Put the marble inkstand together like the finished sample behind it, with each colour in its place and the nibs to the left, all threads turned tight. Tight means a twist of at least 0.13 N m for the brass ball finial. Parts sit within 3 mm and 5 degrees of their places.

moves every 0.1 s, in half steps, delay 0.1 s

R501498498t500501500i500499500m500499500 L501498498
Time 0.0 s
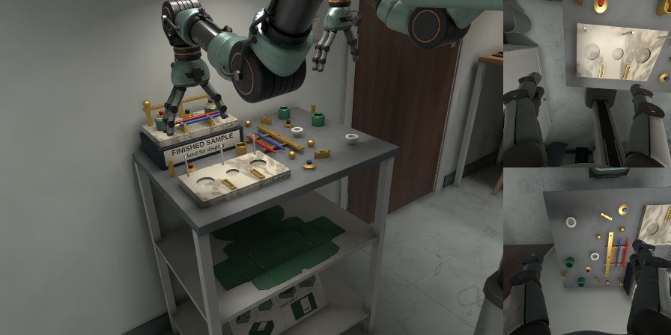C527 R560564529500600500416500445126t500425646i512574647m488574647e601533466 L464580467500600500584500555126t500575645i512426647m488426647e506535400

R513506500t500509500i500491500m500491500 L504498493502500501500
R530516507t500512500i500488500m500488500 L507498485503500503500
R556532511500502500500t500511500i500489500m500489500 L512500473507500504500
R578544516499502502500t500508499i500490499m500490499 L515498466510500506500
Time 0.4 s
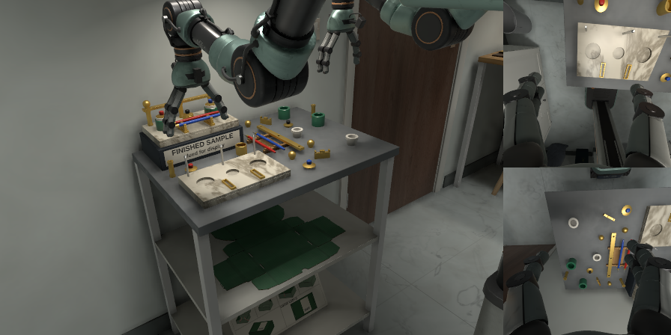C527 R562566530500600500416500445116t500433646i512566647m488566647e603534466 L464580466499600501584500555126t500575645i512426647m488426647e507537399

R594548516499502502500t500507500i500489500m500489500 L519500459512500507500
R597544516500502503500t500506500i500489500m500489500 L519500459511500509500
R595540511t500506500i500488500m500488500 L518500457510500506500
R596536510500502500500t500507500i500489500m500489500 L516502459510500506500
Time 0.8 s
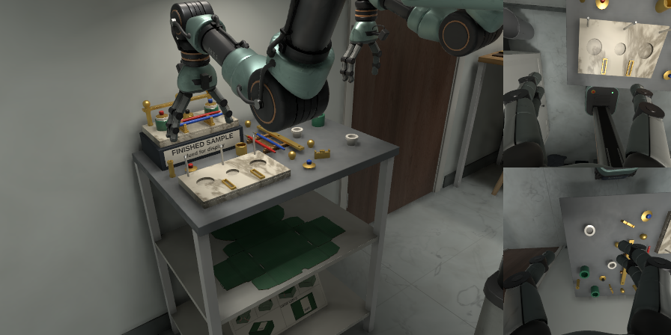C527 R582577534499600500415499447092t500443646i512552647m488552647e619537467 L468581458493599509584500555126t500575645i512426647m488426647e512544389

R593530507t500507500i500489500m500489500 L516502459512500507500
R591524506t500508500i500488500m500488500 L516502459512500507500
R591518503t500509500i500488500m500488500 L516500459512500507500
R590514502t500509500i500488500m500488500 L515500458512500507500
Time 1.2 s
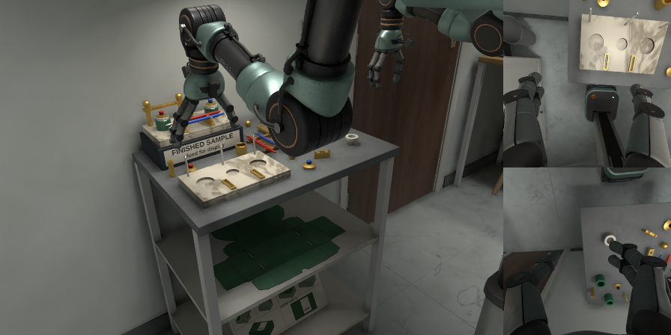C527 R601583536499600499415499447070t500451646i512538647m488538647e636538467 L471581451489598518584500554126t500575645i512426647m488426647e519549378

R587508499t500509500i500488500m500488500 L518502457509500508500
R585504498503500500500t500509500i500488500m500488500 L516502459509500508500
R582498498t500512500i500494500m500494500 L516502459512500507500
R576496496501498498500t500512500i500495500m500495500 L515502458512500507500
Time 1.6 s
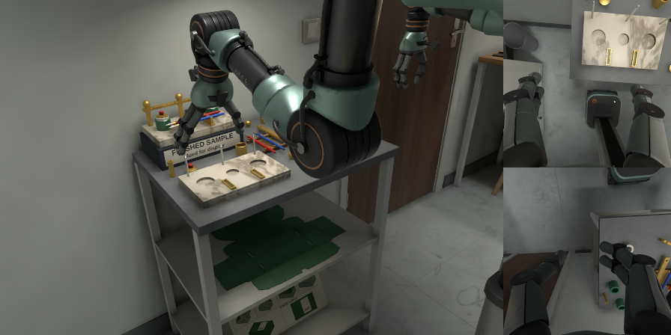C527 R616585537499600500415499447049t500461646i512526647m488526647e653534466 L474581444484596524584500554126t500575645i512426647m488426647e525552367

R572490495t500512500 L516502459510500506500
R570486494t500503499i500495499m500495499 L515502458510500506500
R559484495500498500500t500512496i500489497m500489497 L512500463510500506500
R545486496t500504499i500498499m500498499 L510502469509500505500
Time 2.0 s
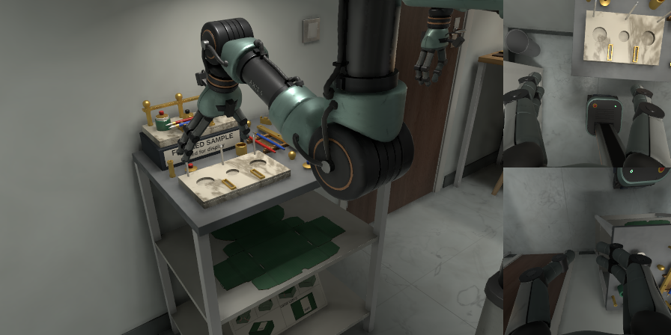C527 R633583536500600500416500446030t500473645i512520647m488520647e668527465 L478582435479592532584500554126t500575645i512426647m488426647e531552354

R524490496500498500500t500511497i500495498m500495498 L507500482506500502500
R508496496t500499502i500506502m500506502
R500498497
hold
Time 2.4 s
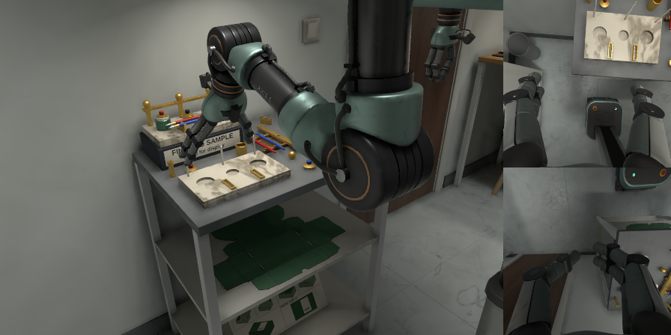C527 R638582536500600500416500445020t500480644i512518646m488518646e674522465 L479582432477591536584500554126t500575645i512426647m488426647e533552347

Ri500502500m500502500
hold
hold
R501494493 L501498493
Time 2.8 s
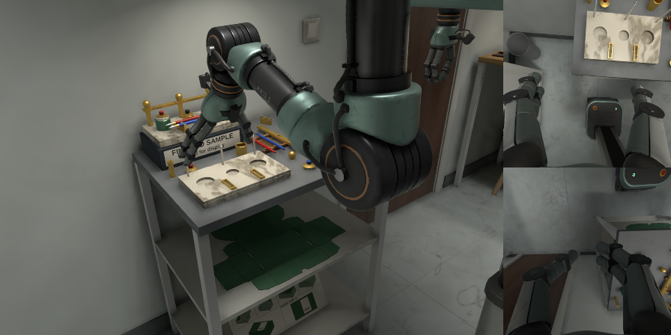C527 R638582536500600500416500445026t500478646i512521646m488521646e674522465 L479582432477591535584500554126t500575645i512426647m488426647e533552347

L499498492
hold
L498500496
hold
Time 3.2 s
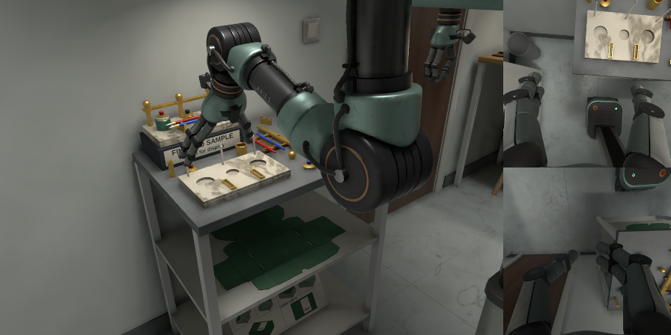C527 R638582536500600500416500445026t500478646i512521646m488521646e674522464 L479582432477591535584500554126t500575645i512426647m488426647e533552346

hold
R500504497e497508500 L500504497e503506503
R500518497e497522500 L500518497e503520503
R498534496e497538500 L500536497e502536501
R498548496e496550499 L500550497e503544500
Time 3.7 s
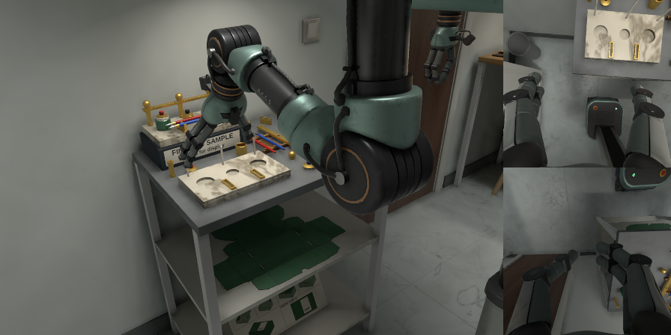C527 R638584536500600500416500445026t500478646i512521646m488521646e674523464 L479584432477591535584500555126t500575645i512426647m488426647e533553346

R500552497e494550498 L498554499e503544500
R500546497e496546499 L498546499e503542500
R500536497e499542502 L500538497e500542500
R500522497e505536504 L498526496e497544503
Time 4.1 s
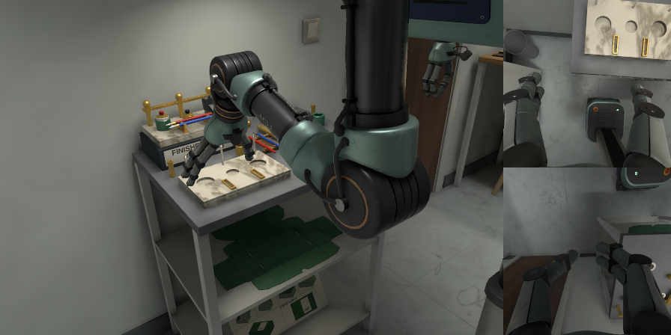C527 R638594536500600500416500445026t500478646i512521646m488521646e674533464 L479594432477591535584500555126t500575645i512426647m488426647e533562346

R500510497
hold
hold
hold
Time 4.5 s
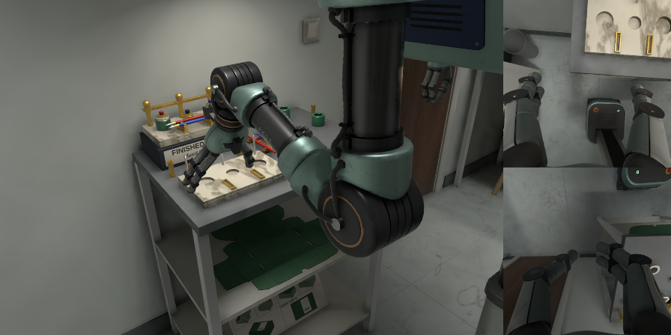C527 R638597536500600500416500445026t500478646i512521646m488521646e675538464 L479597432477591535584500554126t500575645i512426647m488426647e533568346

hold
B500499501
B501496508
B502490519
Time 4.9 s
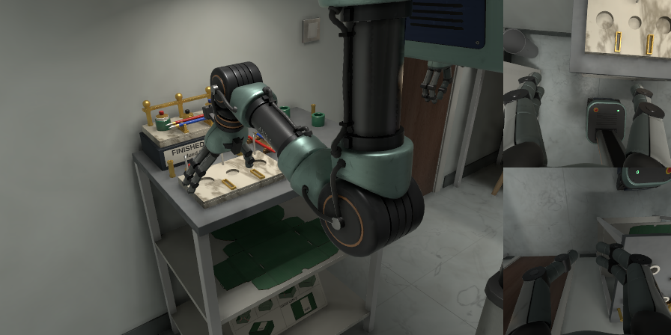C527 R638597536500600500416500445026t500478646i512521646m488521646e674538464 L479598431477591535584500555126t500575645i512426647m488426647e533567346

B503483532
B504476543
L504498501 B506470554
B507465563
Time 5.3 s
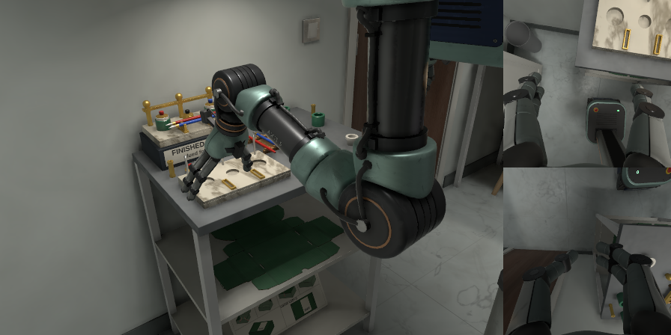C527 R627597545500600500422500437026t500478646i512521646m488521646e671538475 L479598425474591533578500563126t500575645i512426647m488426647e539567346

B508462571
B509459577
B510457580
B511456583
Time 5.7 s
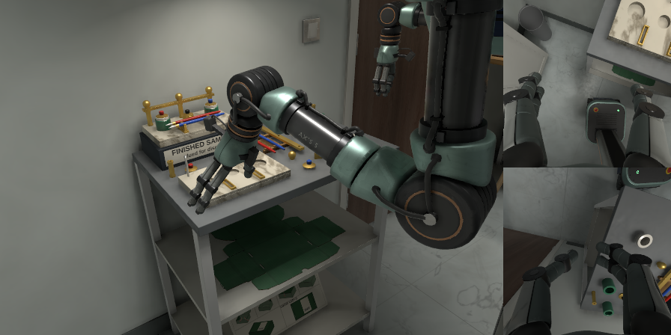C527 R603597561500600500436500423026t500478646i512521646m488521646e660538501 L482598415468591527564500577126t500575645i512426647m488426647e556567349

B511456584
B510457580
B509458577
B509462571
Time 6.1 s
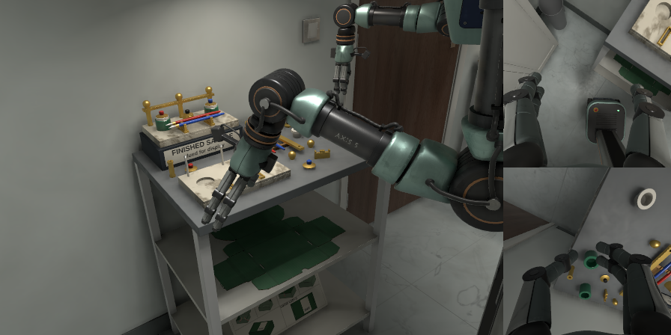C527 R571598574500600500456500410026t500478646i512521646m488521646e641538528 L488598403462591519544500590126t500575645i512426647m488426647e575567356

B507468561
B506472553
B504477543
B503483531
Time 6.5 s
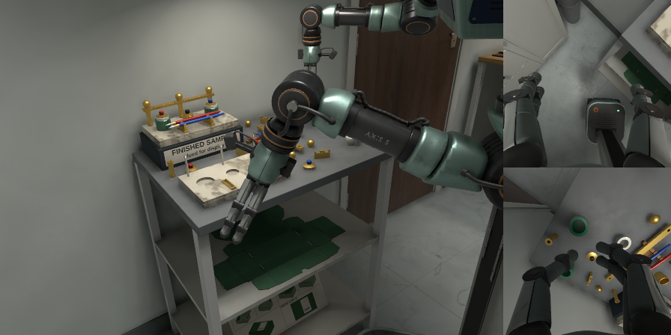C527 R546598578500600500472500404026t500478646i512521646m488521646e622538545 L493598395460591512528500596126t500575645i512426647m488426647e589567364

B502490518
hold
hold
hold
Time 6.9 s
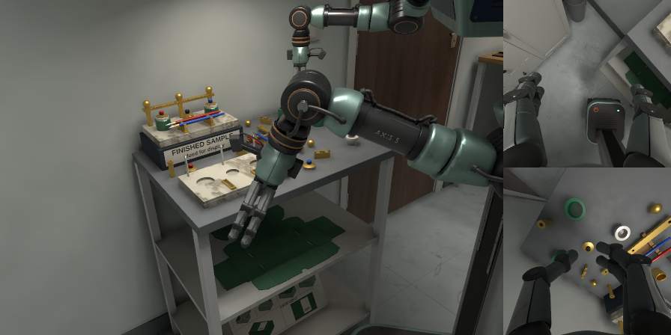C527 R540598578500600500476500403026t500478646i512521646m488521646e615538551 L495598394459591510524500597126t500575645i512426647m488426647e593567367

hold
R503498500
hold
hold
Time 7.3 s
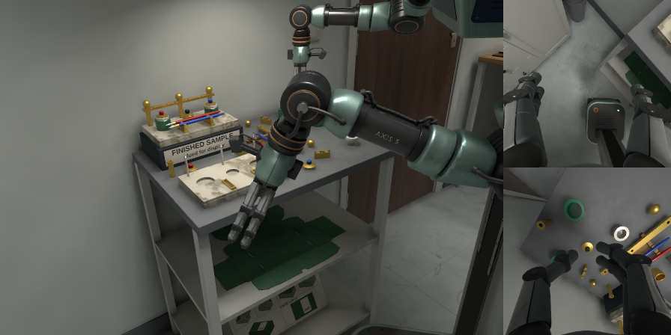C527 R540597578500600500476500403026t500478646i512521646m488521646e615538551 L495598393459591510524500597126t500575645i512426647m488426647e593567368

hold
hold
R511504509500512500500
R519514524500526500500
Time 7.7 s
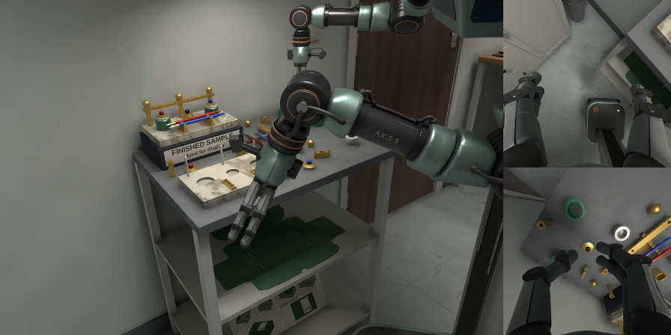C527 R540598578499600500476500403026t500478646i512521646m488521646e615537551 L495598393459591510524500597126t500575645i512426647m488426647e593567368

R529524540500540500500
R536528551500548500500
R542534559500556500500
R542536562503558500500
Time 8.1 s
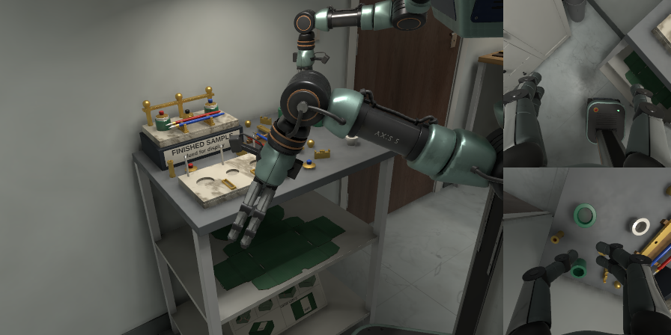C527 R546603587500600500449499414026t500478646i512521646m488521646e617535552 L495598393459591510524500597126t500575645i512426647m488426647e593567368

R540536555503556500500
R537534549500550500500
R527532536500538500500
R518528523500524500500
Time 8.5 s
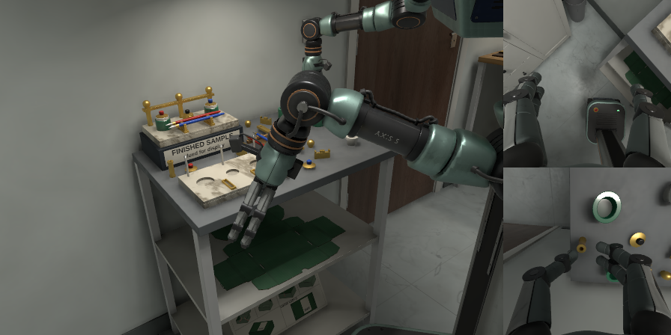C527 R554611599500600499421500439026t500478646i512521646m488521646e617535553 L495598393459591510524500597126t500575645i512426647m488426647e593567368

R508516509
R503502503503504500500
hold
hold
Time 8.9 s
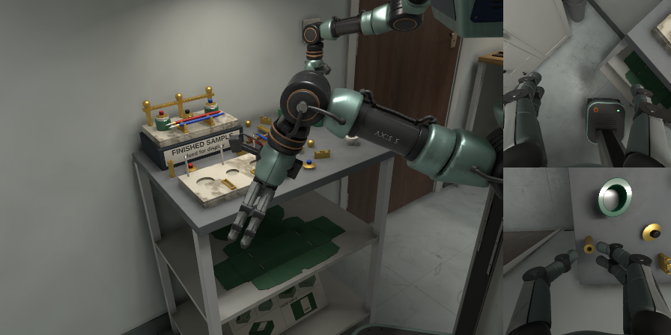C527 R555614601500600500416500446026t500478646i512521646m488521646e615536552 L495598393459591510524500597126t500575645i512426647m488426647e593567368

hold
hold
R500498497
hold
R500498497
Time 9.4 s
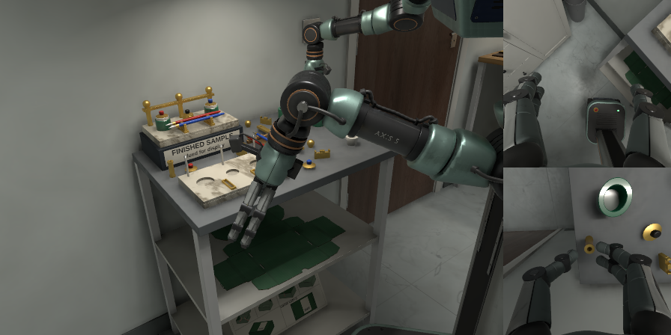C527 R555614601500600501416501446026t500478646i512521646m488521646e615536552 L495598393459591510524500597126t500575645i512426647m488426647e593567368

hold
hold
R500512497
R500528497499500502500t500504500i500496500m500496500
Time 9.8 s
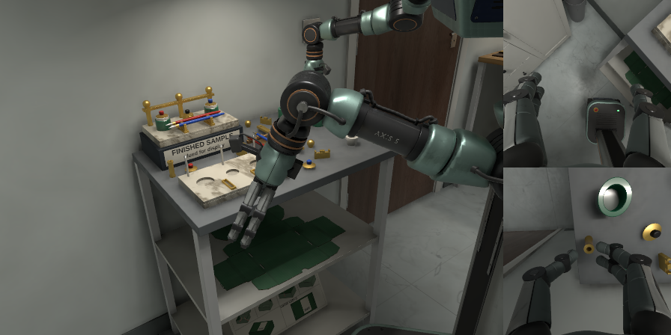C527 R555614601500600501416501446026t500478646i512521646m488521646e615536552 L495598393459591510524500597126t500575645i512426647m488426647e593567368

R501534496t500505500
R501526498t500505500i500495500m500495500
R501514498t500505500i500495500m500495500
Rt500505500i500495500m500495500
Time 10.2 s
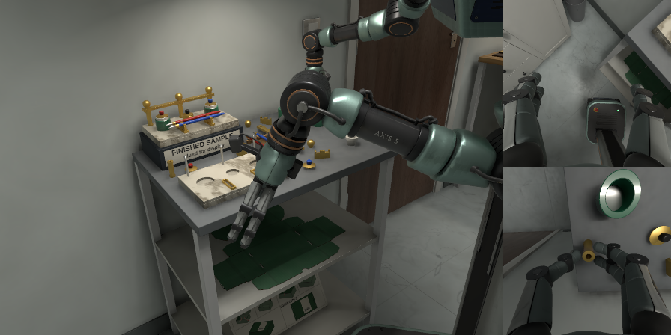C527 R555621601500600500416500446017t500483646i512517646m488517646e612539550 L495598393459591510524500597126t500575645i512426647m488426647e593567368

R503498497t500505500i500495500m500495500
Rt500505500i500495500m500495500
Rt500505500i500495500m500495500
Rt500501500i500495500m500495500
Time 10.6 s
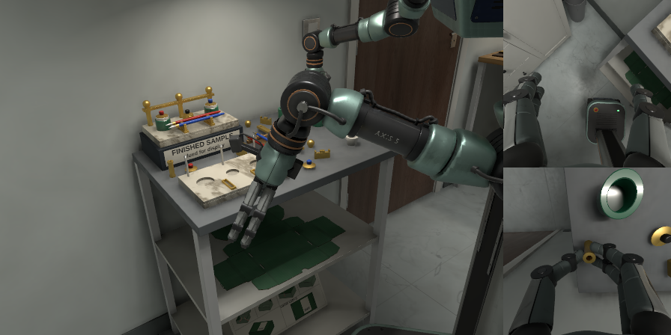C527 R555621601500600500416500446007t500488646i512512647m488512647e611539550 L495598393459591510524500597126t500575645i512426647m488426647e593567368

Rt500503498i500498499m500498499
Rt500508496i500495497m500495497
Rt500514493i500493496m500493496
Ri500491496m500492496
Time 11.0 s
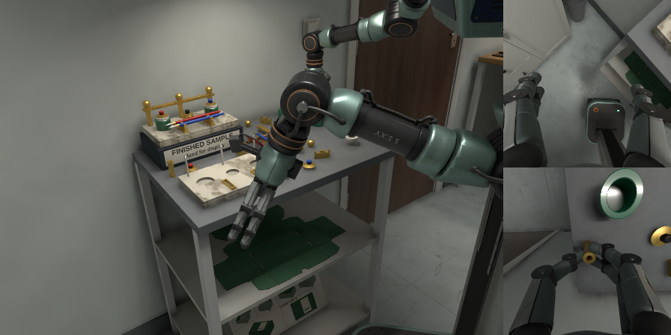C527 R555621601500600500416500446004t500489645i512510646m488510646e611539550 L495598393459591510524500597126t500575645i512426647m488426647e593567368

Rm500492497
Rt500511496m500491497
Ri500493497m500490496
R500492497t500510496
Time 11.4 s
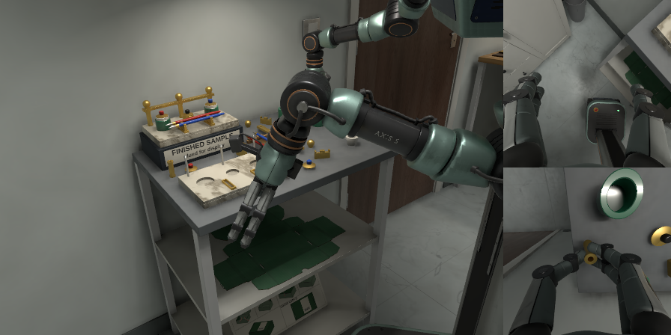C527 R555621601500600500416500446002t500491644i512509646m488510646e611539550 L495598393459591510524500597126t500575645i512426647m488426647e593567368

R498476493500498500500
R493460486
R480458471500496500500
R463462451500496500500
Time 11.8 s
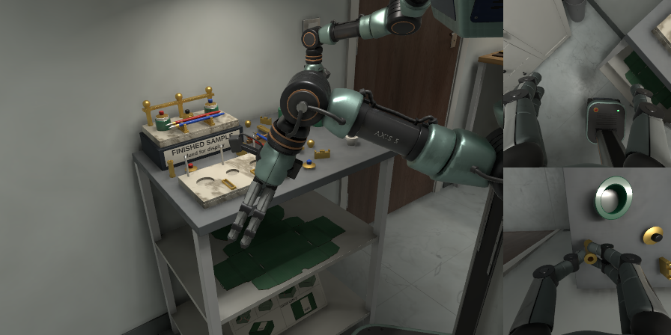C527 R553617599500600500417500445002t500491645i512509646m488510646e613538551 L495598393459591510524500597126t500575645i512426647m488426647e593567368

R444468424499492502500
R431472408499490502500
R421474398499490502500
R418476395499490502500
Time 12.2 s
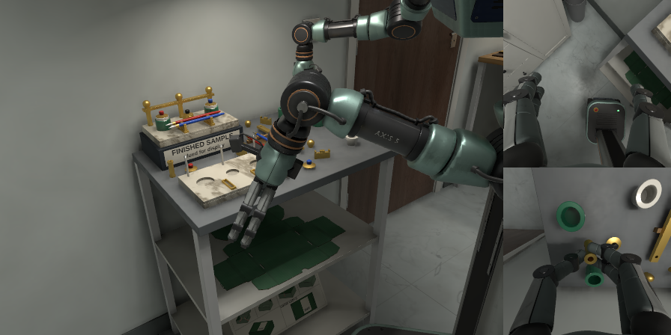C527 R542611584499600500420499440002t500491645i512509646m488510646e613541548 L495598393459591510524500597126t500575645i512426647m488426647e593567368

R415476393499488502500
R417476394499488502500
R417476391499490502500
R420476394499490502500
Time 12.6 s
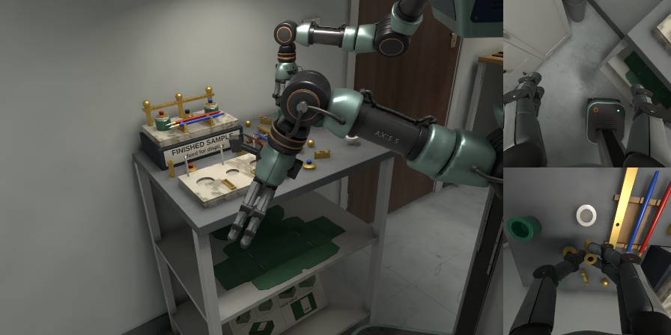C527 R526607565498600499424498435002t500491645i512509645m488510646e602550537 L495598393459591510524500597126t500575645i512426647m488426647e593567368

R417476394499488502500
R417476394499488502500
R415478390499488502500
R418478392499490502500
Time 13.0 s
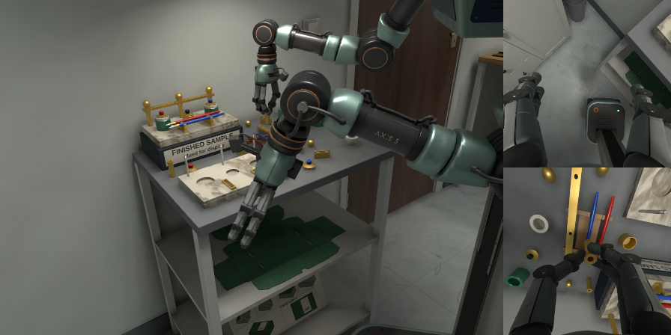C527 R507602541497600498430497428001t500491645i512508645m488510646e586556521 L495598393459591510524500597126t500575645i512426647m488426647e593567368

R418476395499490502500
R418476395499488502500
R418478395499488502500
R423480399499490502500
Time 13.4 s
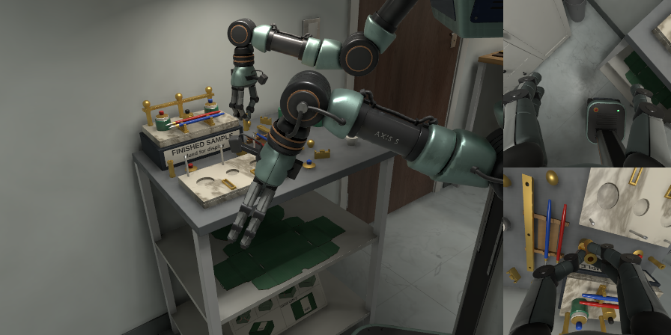C527 R492598522497600497435496424001t500491645i512508645m488510646e570555504 L495598393459591510524500597126t500575645i512426647m488426647e593567368

R431484411499492502500
R444490427499492502500
R460502448499494502500i500494498m500489495
R476510467499496502500
